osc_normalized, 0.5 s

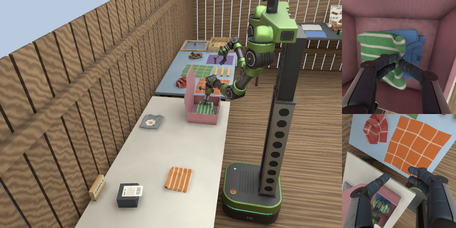R 381 -604 292, 37 -8 -92, -81 -51 -28, 40, tips 0 -29 146, 12 28 146, -12 28 147. L 445 -243 84, 22 20 -95, 2 -98 -20, 0, tips 0 7 142, 12 -9 145, -12 -11 145. Base. Camera 167 1668 1299, 24 -79 -56, -97 -25 -7

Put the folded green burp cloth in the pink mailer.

[0.000, 0.000, 0.000, 0.000, 0.000, 0.000, 0.38, 0.000, 0.000, 0.000, 0.000, 0.000, 0.000, 0.000, 0.000, 0.000, -0.003, -0.042, -0.094, -0.071, 0.001, -0.001, 1.00, 0.000, 0.000, 0.000, 0.000, 0.000, 0.000, 0.000, 0.000, 0.000, 0.000, 0.000, 0.000]
